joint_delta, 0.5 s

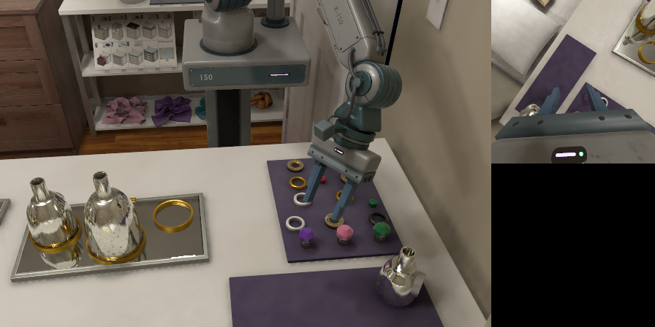R joints -24 53 -9 71 -21 49 82, 721 138 186, 27 -32 -91, -77 -64 0, 52. Torso joints 600. Base. Camera 1304 -46 769, -77 6 -63, 7 100 0

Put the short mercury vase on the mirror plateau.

R470572557385474487366500 B500500500
